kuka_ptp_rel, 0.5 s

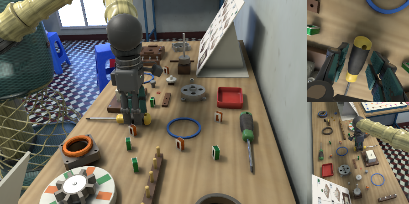R joints 116 2 -74 96 64 -72 112, 576 -733 35, -1 0 -100, -36 -93 0, 46. Torso joints 413. Camera 562 -1341 423, 10 86 -51, 98 -16 -8

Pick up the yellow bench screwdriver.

PTP_REL {A1 -0.69, A2 0.14, A3 0.48, A4 0.20, A5 0.75, A6 0.58, A7 -0.32}
